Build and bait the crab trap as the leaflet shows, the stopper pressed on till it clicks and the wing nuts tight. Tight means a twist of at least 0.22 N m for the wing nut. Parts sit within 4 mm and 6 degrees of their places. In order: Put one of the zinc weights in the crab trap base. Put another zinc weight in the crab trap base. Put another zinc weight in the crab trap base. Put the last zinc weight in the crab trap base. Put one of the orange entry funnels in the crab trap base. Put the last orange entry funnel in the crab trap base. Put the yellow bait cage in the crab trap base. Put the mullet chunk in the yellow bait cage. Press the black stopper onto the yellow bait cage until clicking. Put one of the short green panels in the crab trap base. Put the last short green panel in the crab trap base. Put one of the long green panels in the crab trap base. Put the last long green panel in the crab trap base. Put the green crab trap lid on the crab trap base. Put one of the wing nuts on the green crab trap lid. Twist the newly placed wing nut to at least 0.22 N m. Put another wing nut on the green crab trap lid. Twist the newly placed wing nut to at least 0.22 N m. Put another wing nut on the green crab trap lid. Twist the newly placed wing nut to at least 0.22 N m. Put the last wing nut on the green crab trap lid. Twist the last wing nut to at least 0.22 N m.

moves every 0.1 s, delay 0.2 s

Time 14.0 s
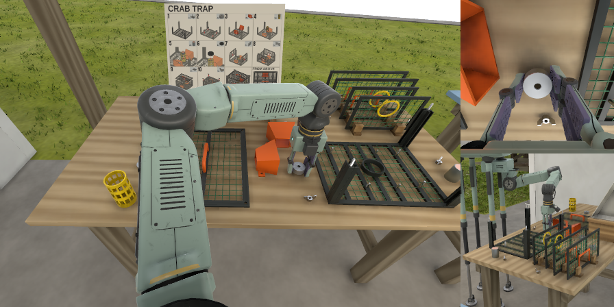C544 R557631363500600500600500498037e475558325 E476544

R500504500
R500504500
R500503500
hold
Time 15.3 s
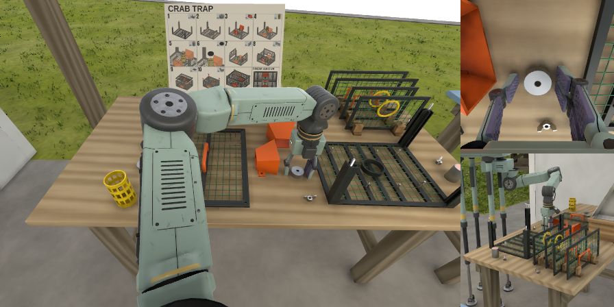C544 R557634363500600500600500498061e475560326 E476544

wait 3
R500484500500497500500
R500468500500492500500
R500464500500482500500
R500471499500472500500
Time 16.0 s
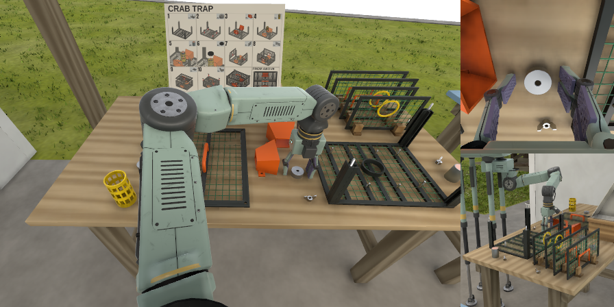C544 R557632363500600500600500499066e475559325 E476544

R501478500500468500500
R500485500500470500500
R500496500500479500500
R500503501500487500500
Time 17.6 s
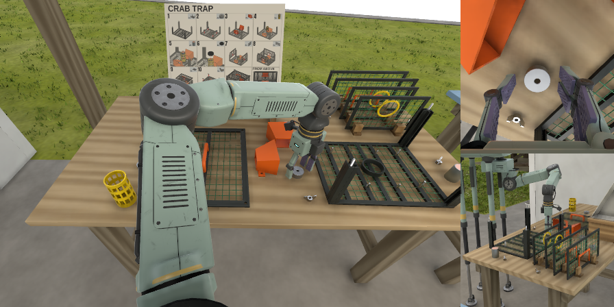C544 R557633363500600500584500555066e477555325 E476544

hold
R500500501500500500460
R500500501500500500460
R500500500500500500460
R500500500500500500464
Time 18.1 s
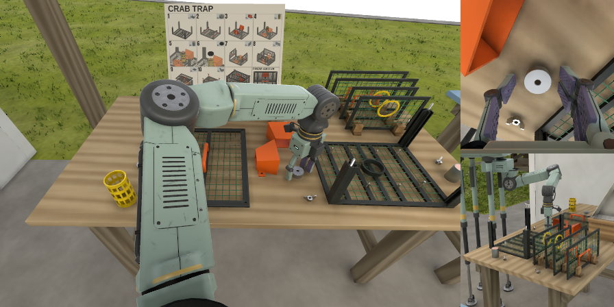C544 R557633363500600500584500555065e477556325 E476544

R500500500
hold
hold
hold
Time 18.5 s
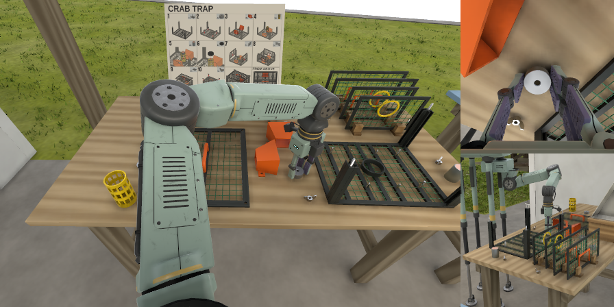C544 R557633363500600500584500555039e477556325 E476544

hold
hold
hold
hold
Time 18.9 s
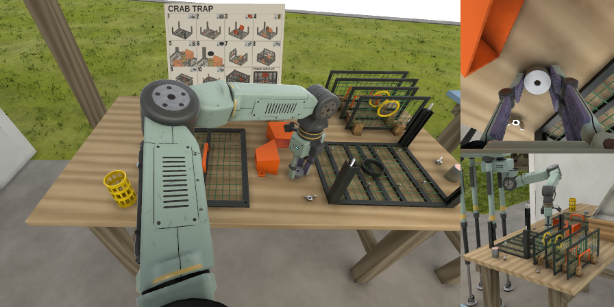C544 R557633363500600500584500555038e477556325 E476544

R505487498500502500500
R512474495500505500500
R526468490501513500500
R539471485500520500500
R546477482500524501500
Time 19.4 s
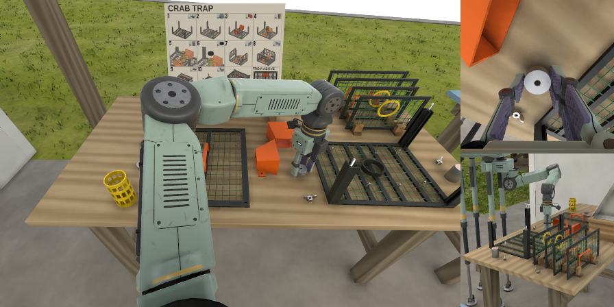C544 R559628362500600500585500552038e478553324 E476544

R548482482500526500500
R545491483501524500500
R541499484501521500500
R528509489500514500500
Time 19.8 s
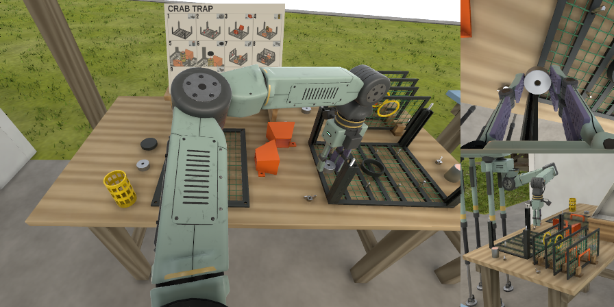C544 R578618355500600500598500521038e493551325 E476544

R513515495500507499500
R503512499
hold
hold
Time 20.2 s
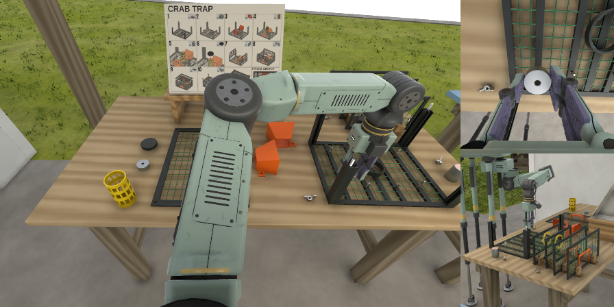C544 R590620350499600500600501499038e503554326 E476544

hold
R500510501
R500519501
R499523500
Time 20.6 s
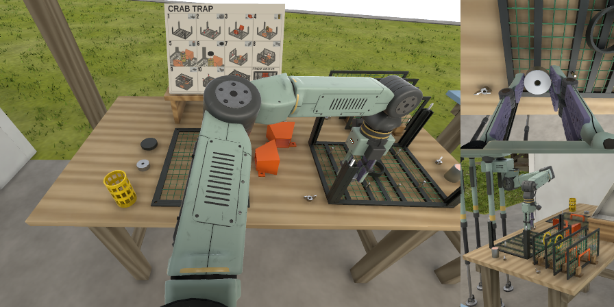C544 R590622350500600501600500498038e503555326 E476544

R500518500500500500500
R500510500
R500503500
hold
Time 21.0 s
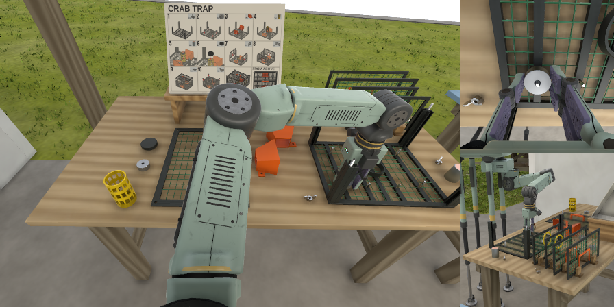C544 R590631350500600500600500498038e503559327 E476544

hold
R500500500500500500515
hold
hold
hold
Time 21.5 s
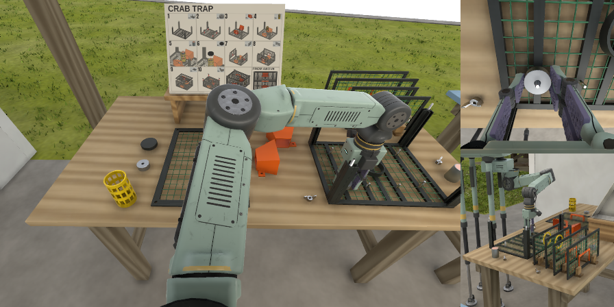C544 R590631350500600501600500498039e503559328 E476544

hold
hold
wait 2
R499482500
R494465501
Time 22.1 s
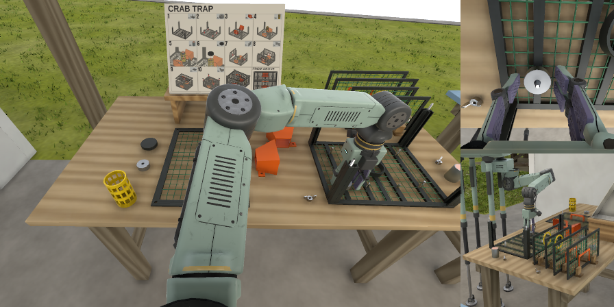C544 R590631350500600501600500498053e503559328 E476544

R479457506500498500500
R462460511499496500500
R449467515499494500500
R443476516500493501500e452497495
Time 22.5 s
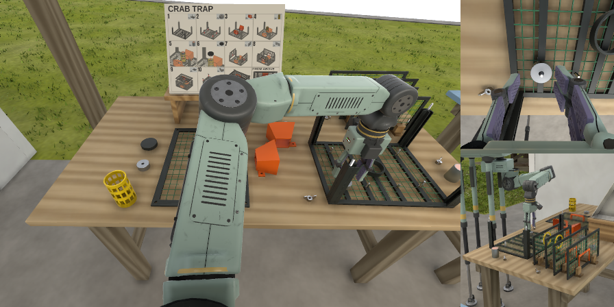C544 R586619351500600501600500499053e499553326 E476544

R440482517500492501500e450506495
R440485517499492500500e453503491
R439486517499492500500e454497486
R438486517500493501500e458495484
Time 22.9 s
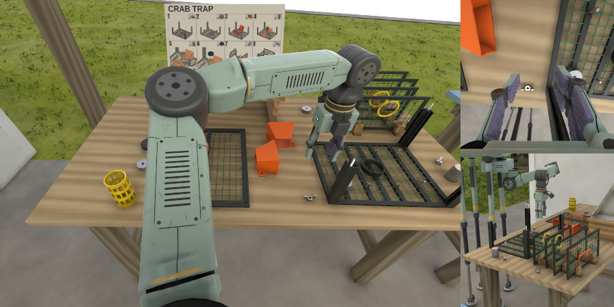C544 R563608358500600501600500509053e479550324 E476544

R439487517500493501500
R441487517499492501500
R441487517499492501500
R441487516500492500500
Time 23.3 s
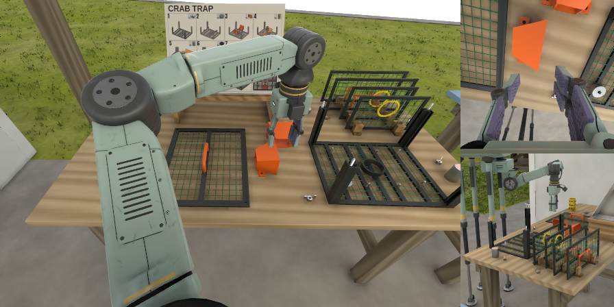C544 R537601365500600501598499520053e460549317 E476544

R439486517500492500500
R441486516500493501500
R445488516500493501500
R447488515500494501500
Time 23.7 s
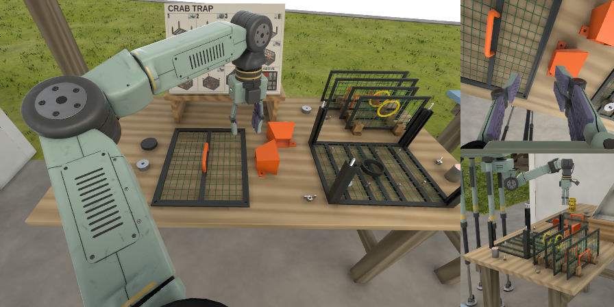C544 R511595372501600500595499532053e447547309 E476544

R459491511500496501500
R472494508500497501500
R485497504
hold
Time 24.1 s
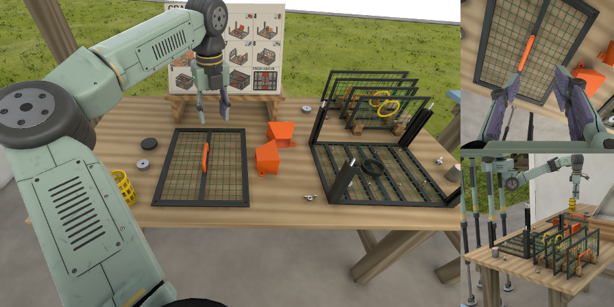C544 R489590378500600500592500540053e441546303 E476544

hold
hold
hold
hold
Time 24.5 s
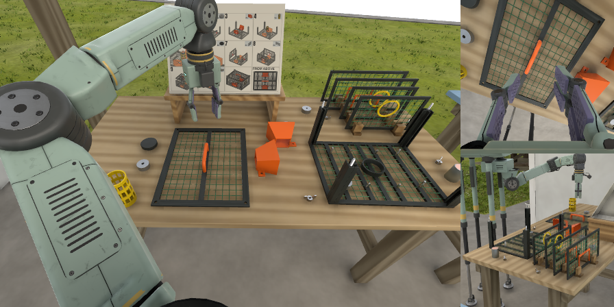C544 R485589379500600500591500541053e441546303 E476544

B502497497
B506491493
B511484488
B516477484
B520472479
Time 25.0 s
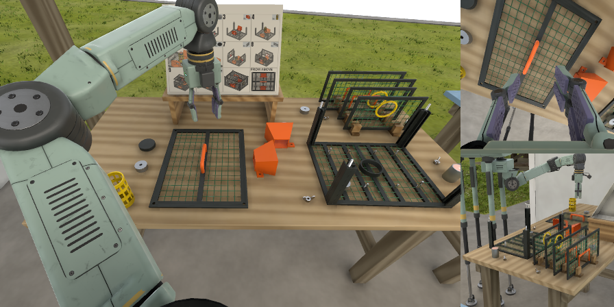C544 R485589379500600500591500541053e441546303 E476544

R500501501500500500500 B523468476
B525463473
R501501501 B526461471
B528458469
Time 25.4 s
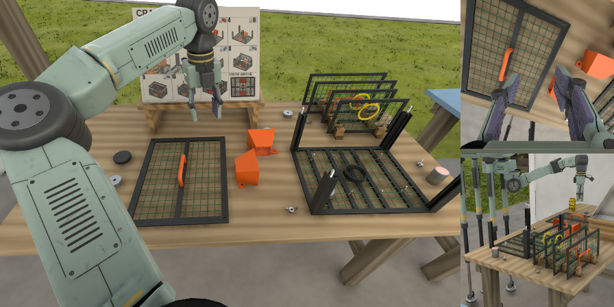C544 R485589379500600500591500541053e441546303 E476544

B528459469
B528459470
B527460470
B525462472
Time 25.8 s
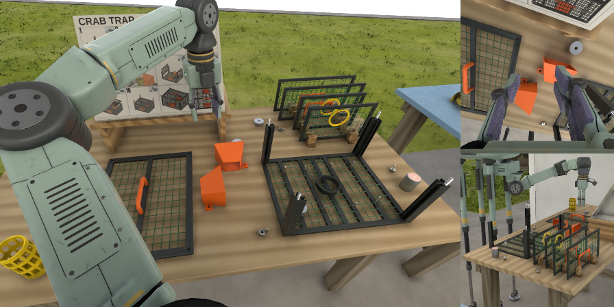C544 R485590379500600500591500541053e441546302 E476544

B522467475
B520472478
B517476482
B512482487
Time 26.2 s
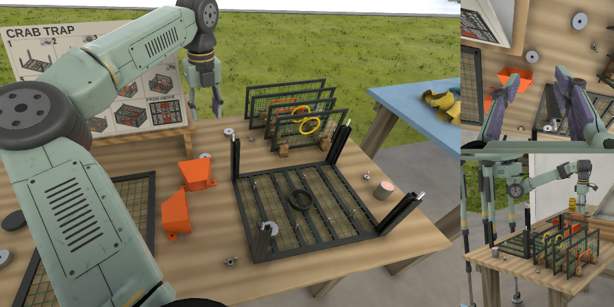C544 R485590379499600500591501541053e441546302 E476544

B508489492
B504495496
hold
hold
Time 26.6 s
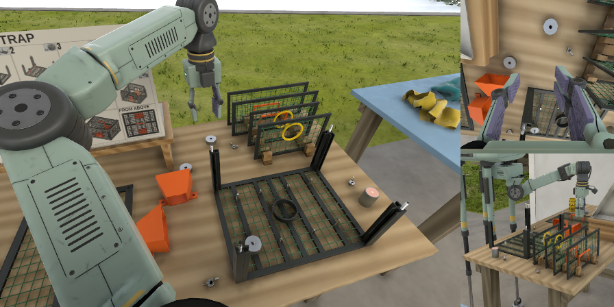C544 R485590379499600500591501541053e440546302 E476544

hold
hold
hold
R499512511500500500512
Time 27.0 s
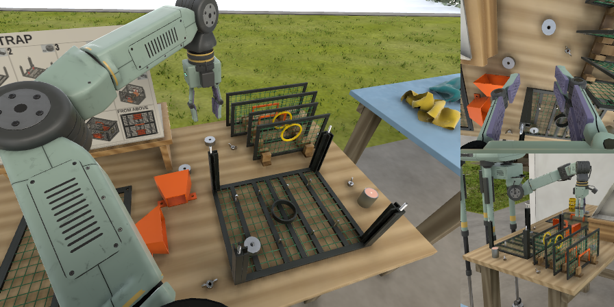C544 R485590379500600500591500541053e441546303 E476544

R499525523
R498537533
R498541537
R498540536
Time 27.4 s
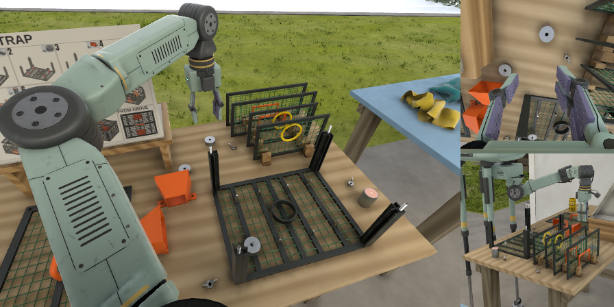C544 R485597386500600500591500541061e443549306 E476544

R498537533
R499530523
R500523513
R499513506
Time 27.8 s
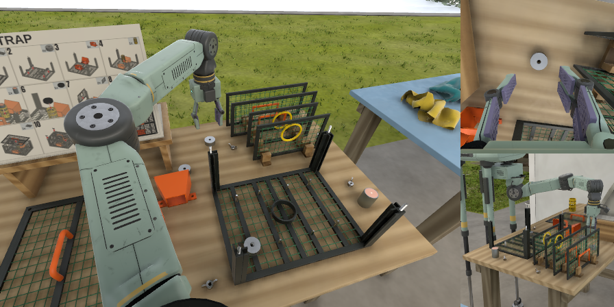C544 R484613400500600499591500541065e451559315 E476544

hold
hold
hold
hold
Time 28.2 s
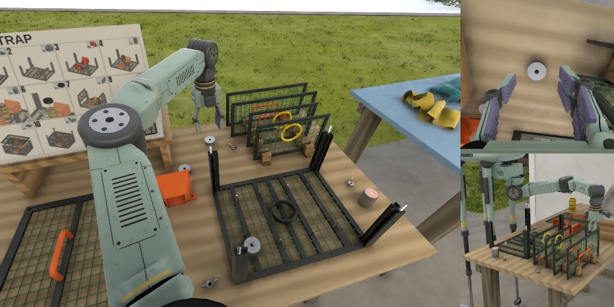C544 R483618403500600500591500541065e454563318 E476544

R501516497
R501531495501500499500
R500536496
R500530499500500500500
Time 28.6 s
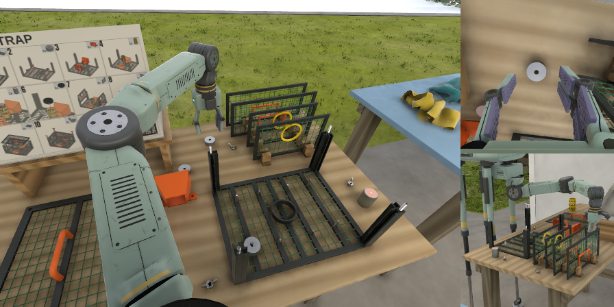C544 R484623402500600500591500541065e452564317 E476544

R501517500
R500506500
hold
hold
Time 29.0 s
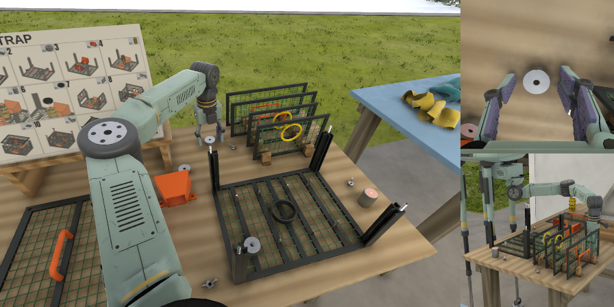C544 R484633401500600500591500541065e450569317 E476544

R500500500500500500460
hold
hold
hold
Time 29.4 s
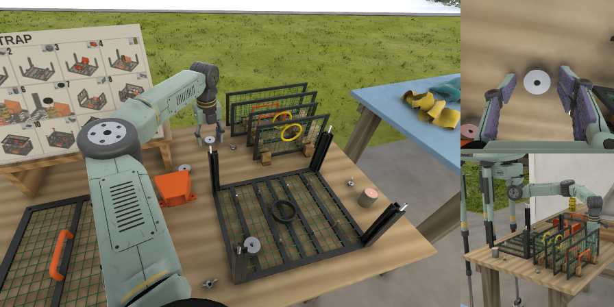C544 R484633401500600501591500541062e450570317 E476544

hold
hold
hold
hold
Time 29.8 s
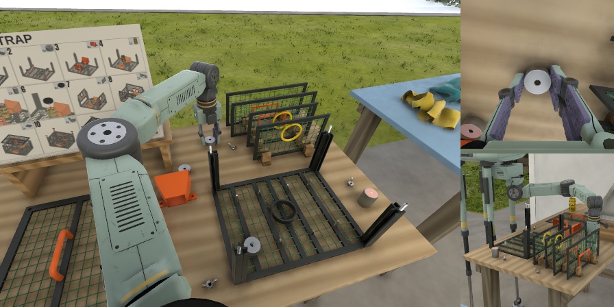C544 R484633401500600501591500541038e450570317 E476544

hold
hold
R503484496
R507468491
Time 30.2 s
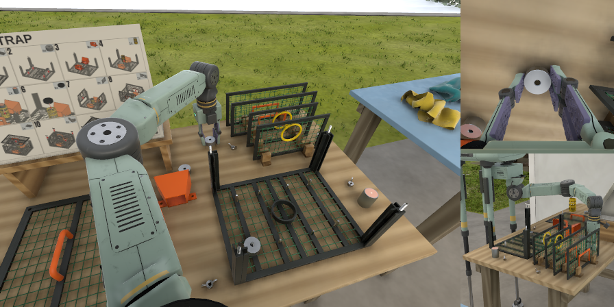C544 R484633401500600501591500541038e450570317 E476544

R515455481
R522453472
R526452467
R528453467
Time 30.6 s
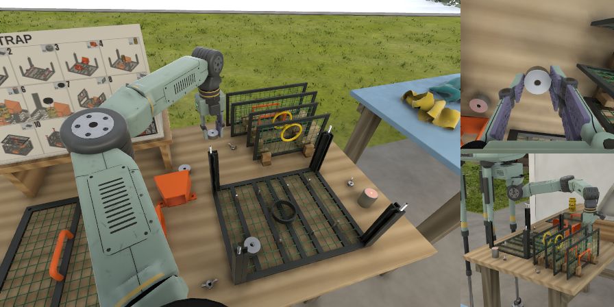C544 R488619395500600501591500541038e448563315 E476544

R531453467
R534455466
R538463466
R544471465
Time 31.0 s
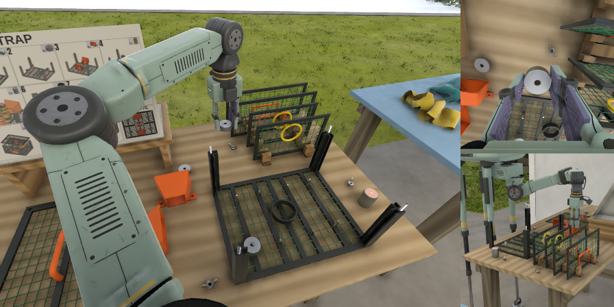C544 R501599381500600501591500541038e446551309 E476544

R549485465
R553496466
R556505469e521509517
R557510473e525516522
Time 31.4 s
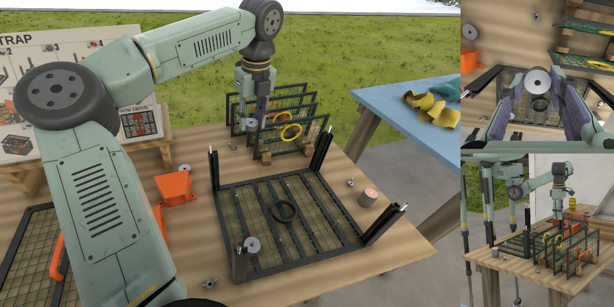C544 R520590366500600501591500541038e451542308 E476544

R557515477e530510520
R558517479
R554525482
R546534487
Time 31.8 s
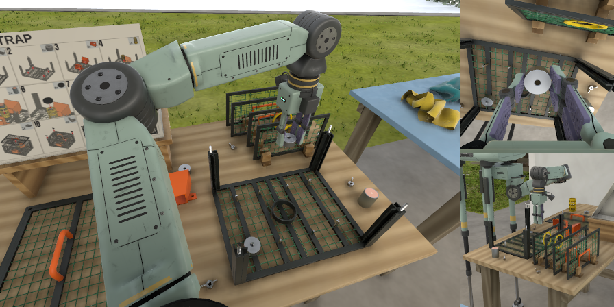C544 R545594355500600500591500541038e462545316 E476544

R531544493
R516548497
R506542500
R501530500
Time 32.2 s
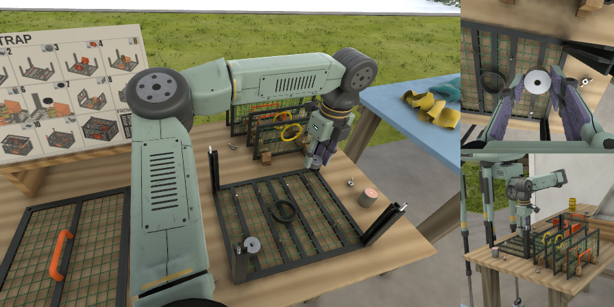C544 R562611350499600500591501541038e475550323 E476544

R499514500
R499504500
hold
hold
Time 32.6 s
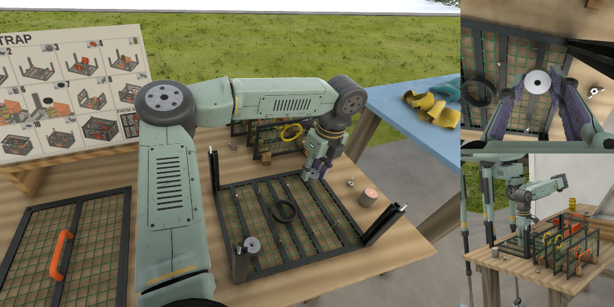C544 R563621350500600501591500541038e476556325 E476544

R501510500
R501519500
R501522500
R500518500
R500511500
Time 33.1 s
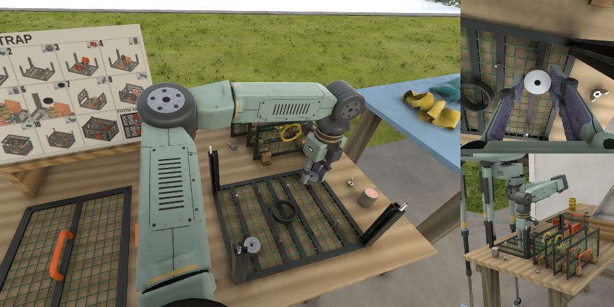C544 R563626350500600500591500541038e476558325 E476544

hold
hold
hold
R500500500500500500515
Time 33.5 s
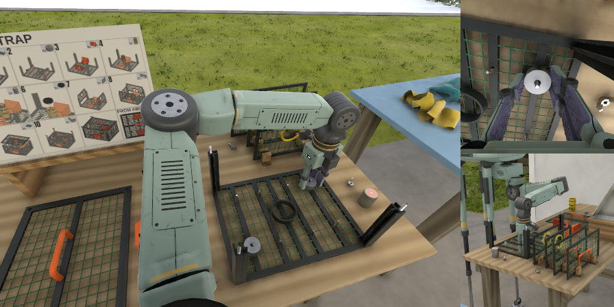C544 R563631350500600501591500541038e476560326 E476544

hold
hold
hold
hold
hold
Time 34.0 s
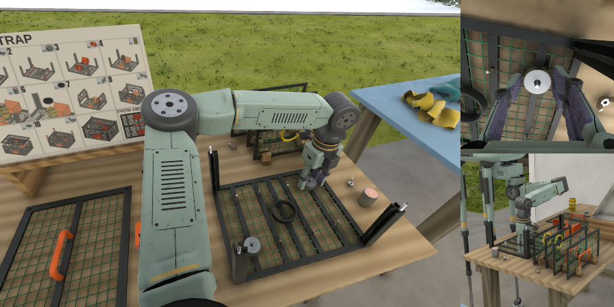C544 R563631350500600501591500541051e476560326 E476544

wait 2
R500481500
R500461500
R499444500e500478494
R497438499
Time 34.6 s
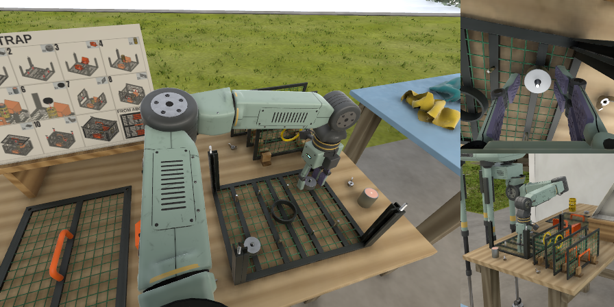C544 R563628350500600500591500541053e476559325 E476544

R489437496499499500500
R478443492499498500512
R461461487500497501500
R447480482500495501500
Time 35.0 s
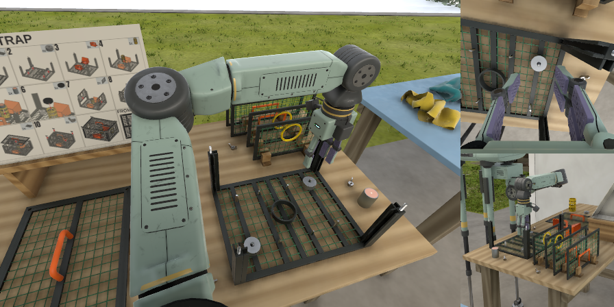C544 R561603349501600500591499542053e475548322 E476544

R439496479499493500500
R438505478499492500500e443505470
R438508478499492501500e445509466
R437509477499492501500
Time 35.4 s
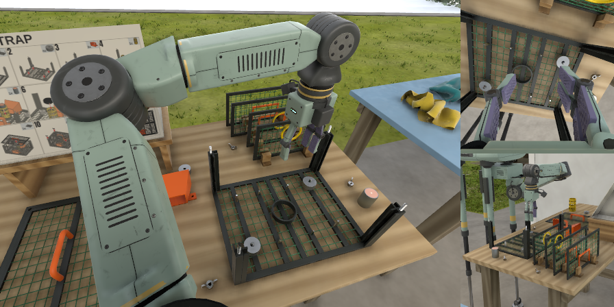C544 R541592342501600501588499548065e456542311 E476544

R437509477499492500500
R436509478499491500500
R436509478499491501500e456516448
R439509478499492501500
